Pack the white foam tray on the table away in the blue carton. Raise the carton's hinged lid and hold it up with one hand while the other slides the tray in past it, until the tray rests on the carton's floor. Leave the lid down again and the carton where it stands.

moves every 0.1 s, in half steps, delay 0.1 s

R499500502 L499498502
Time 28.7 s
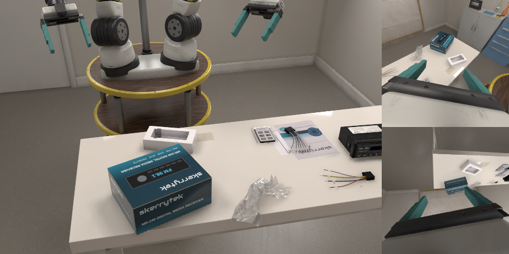C533 R399623556533567433589502546110e410546677 L545617560450558436427511568110e515545654

R501502496500496500500 L494502499500502500500
R505504485498490500500 L486508495501506498500
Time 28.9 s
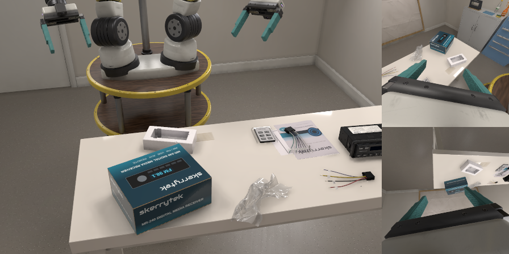C533 R399623556533567433589502546110e410546677 L545617560450558436428511568110e515545654

R511508469496482501500 L478516487503508495500
R516514455493474504500 L473520482503512493500
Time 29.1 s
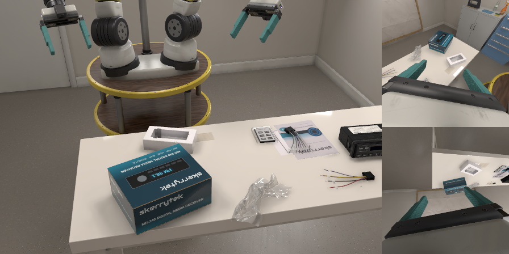C533 R400624554536566435586503550110e408545674 L544619559448559438430512570110e516545653

R518518446491470504500 L466526477504516491500
R521518442488468503500 L461530474506518490500
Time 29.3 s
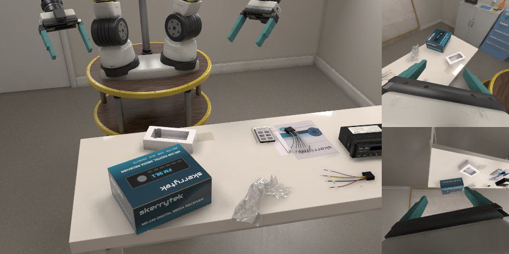C533 R401625549540566436582505557110e403544668 L541621557447561441432512573110e517545652

R525518439484468504500 L456534471506518490500
R526520436483470506500 L456536471506518490500
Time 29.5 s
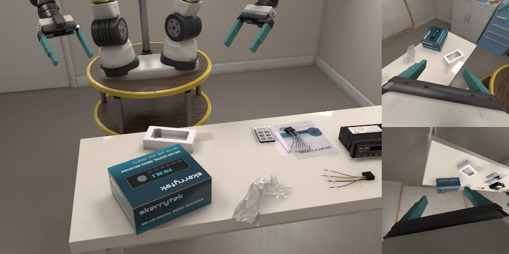C533 R405628541549563440572509569110e398543657 L536625553445565447439513578110e518546650

R526522436481472507500 L455536474504520491500
R526524436479474507500 L457536473504520491500
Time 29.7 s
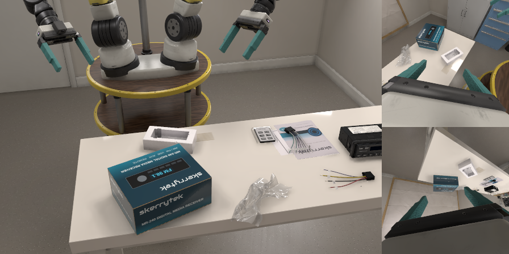C533 R408630534554561442563516576110e396543647 L531629550444568453446513583110e519547646

R526526436477476507500 L457538473506520488500
R528526434475478508493 L457538473506520488492
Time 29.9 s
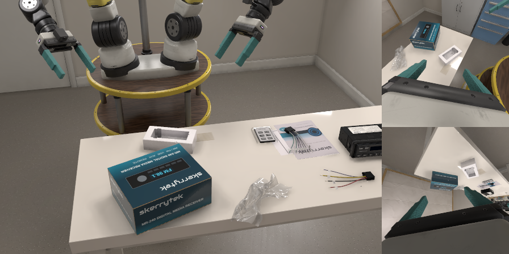C533 R411633526558558443555524580110e394543637 L526634546443571458453514587110e521548643

R530526433474478510500 L457538473506520490500
R531528437472480511484 L457538475506520490482
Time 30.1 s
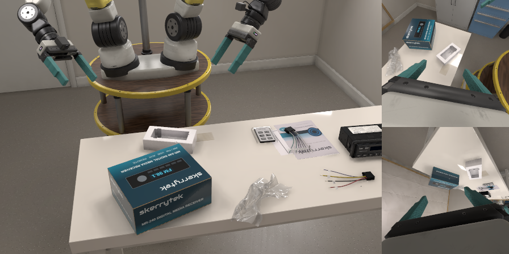C533 R414636519561555443547533582110e393545627 L522638543443574464461513591110e522549639

R531530439472482511500 L459538475506518490500
R529530440472484513490 L460540477506518490477
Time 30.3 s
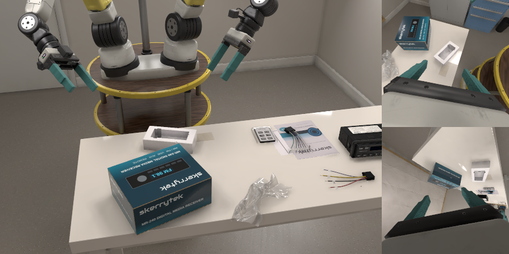C533 R417640511563551442539543581094e393547618 L517643540443577471468512594094e523551634

R529530442470484513500 L458542477506520488500
R529532442471486515491 L460542479506520488490
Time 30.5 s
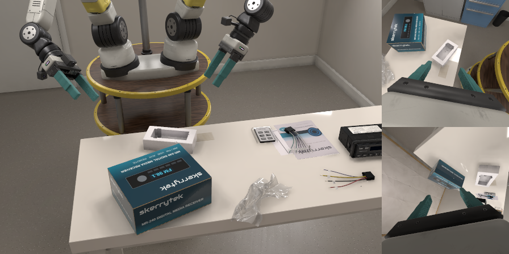C533 R421643504565548441531554578084e393550610 L513647537444580477475511596082e524552629

R532534443471488515500 L461544480504520491500
R532534445471488515491 L461546482504520491489
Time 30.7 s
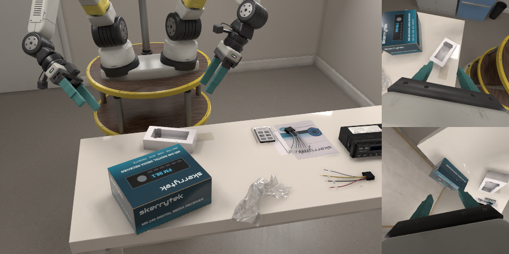C533 R424647498565546440524563574075e392554603 L508652535446583483484510598072e524555624

R531536448471488517500 L461546484506520490500
R531538450472490519491 L461546484506520488490
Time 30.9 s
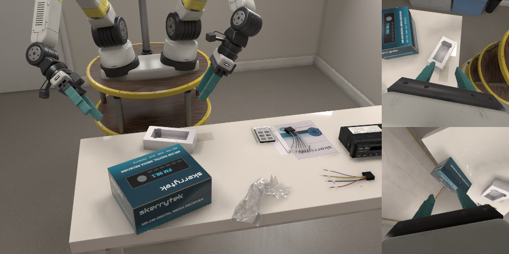C533 R427650493566543438518570569066e393557596 L505656533447584487490509599061e524557618

R532540453474490519500 L464550488506520488500
R533542455474488519495 L465552492506518490500
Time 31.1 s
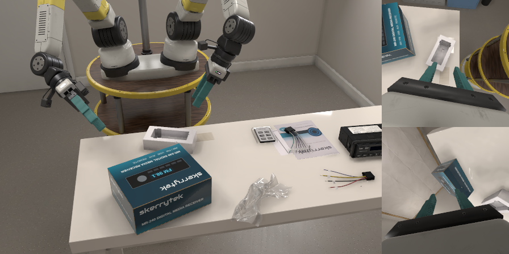C533 R430655487566541437510578561057e394561590 L501662531450586493498507600051e523560612

R533546457472488519500 L468552495506518490500
R534548459474488520500 L470550497504518491500
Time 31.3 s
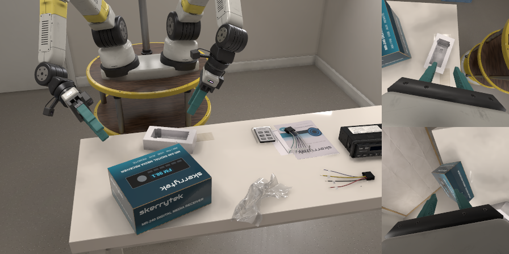C533 R435661480566539436499586551052e395566583 L496669530454589500507503600051e522563607

R535550463476490520500 L473546500503516493500
R534552469477490518500 L480540501503512493500
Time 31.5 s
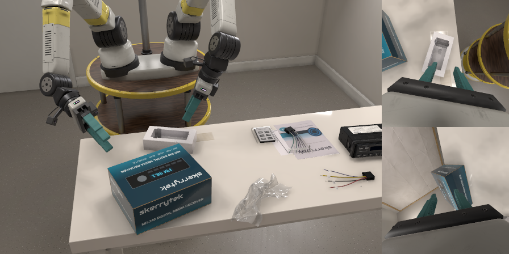C533 R438665477566538435493589545052e396571578 L493673529456590504512502599051e520565602

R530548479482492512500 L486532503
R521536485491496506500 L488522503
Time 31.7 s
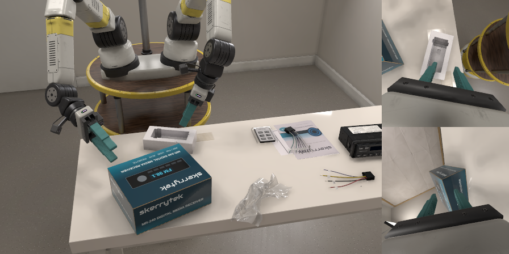C533 R443672472566537435483592535052e398576572 L491679529459591507518500598051e519568599

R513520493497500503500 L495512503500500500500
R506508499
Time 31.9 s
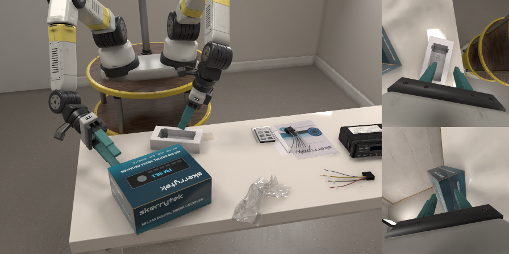C533 R444676471566536434481593532052e400580569 L490681529459591507518500598051e518569597

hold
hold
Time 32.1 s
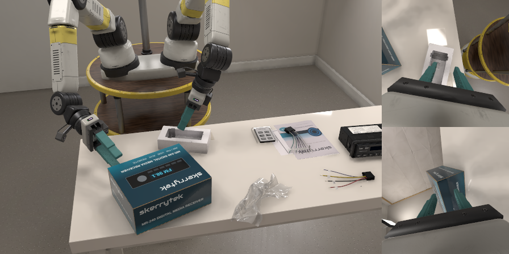C533 R445677471566536434481593532052e400581568 L489682529459591508518500598051e518569597

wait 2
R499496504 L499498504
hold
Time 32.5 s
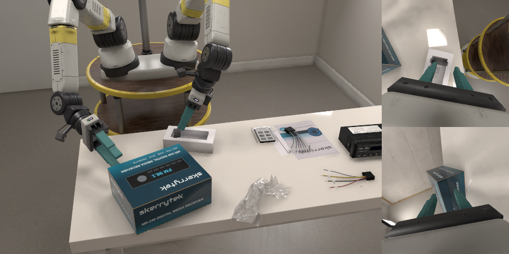C533 R445677471566536434481593532052e400581568 L489682529459591508518500598051e518569597

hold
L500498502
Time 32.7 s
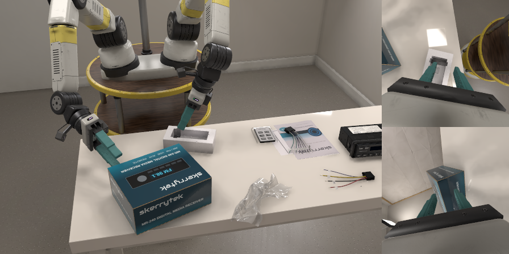C533 R445677471566536434481593532052e400580568 L489681529459591508518500598051e518569597

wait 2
R504498499 L513498503
R509500496 L533498502
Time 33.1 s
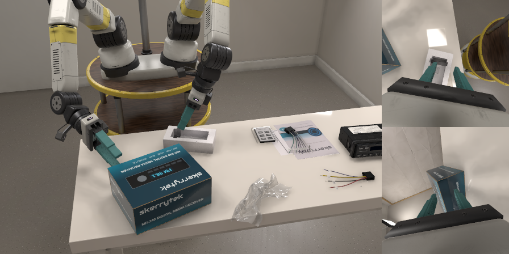C533 R445677471566536434481593532052e400580568 L489681529459591508518500598051e518569597

R514502491 L556498501
R516502488 L574500499500502500491
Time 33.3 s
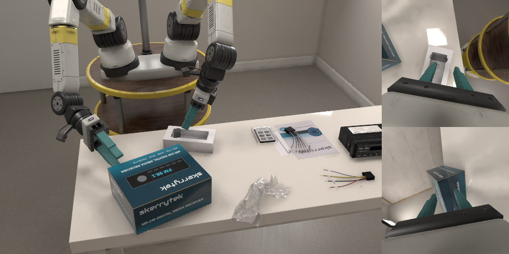C533 R446677470566536434481593532052e401581568 L494681529459591507518500598051e519569597

R516502488 L560516502
R514502489 L522540505500500500487e523526484
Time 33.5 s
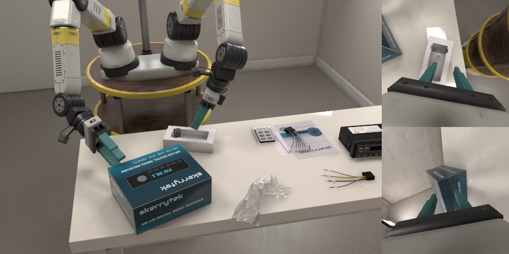C533 R447677469566536434481593532052e401582567 L501681529459591508518500598051e522570598

R512500489 L495548505
R508500492 L487542505
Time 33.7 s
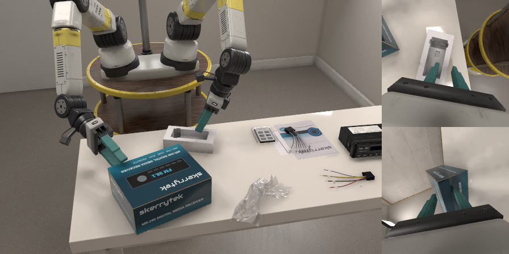C533 R449678467566536434481593532052e402583566 L503687530459591508519500598038e525572596

R505500497 L489526505
hold
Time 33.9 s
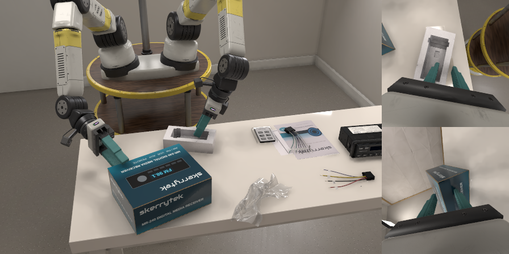C533 R450678466566536434481593532052e403583566 L502691530459591508519500598038e525574595

hold
L500498502498500500475
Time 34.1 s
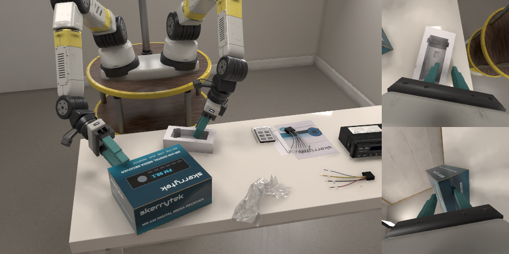C533 R450678466566536434481593532052e403584566 L502692530459591508518500598038e525575594

R499494502
R498488500502502500500 L500498502500500500500
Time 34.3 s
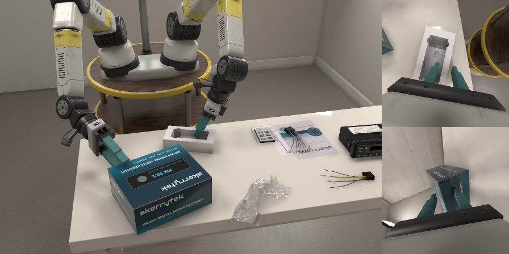C533 R450678466566536434481593532052e403584566 L502692530459591507519500598038e525575594

R499478502
R499468504
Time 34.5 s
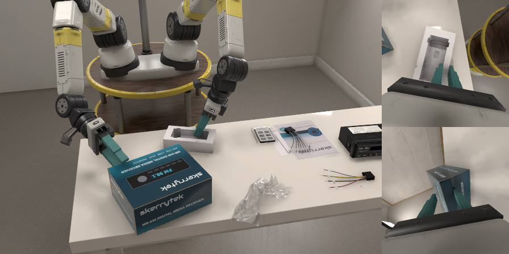C533 R450677465565537434482593533052e403583566 L502692530459591507519500598017e525575594

R499456504
R500446502 L499496502
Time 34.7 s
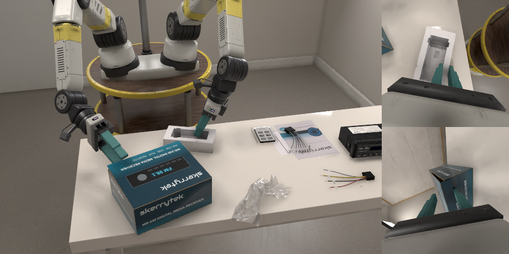C533 R450672466565537434482592533052e403581568 L502692530459591508519500598016e525575594

R504434499 L499478502
R505424495 L499456502500498500500
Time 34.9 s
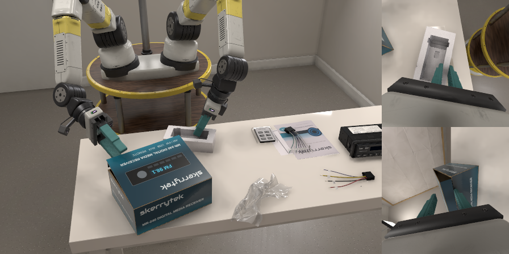C533 R450668466565537434482592533052e403577571 L502692530459591508519500598016e525575594

R509420486 L500436500500488500500
R513420478502500501500 L499424496500478500500
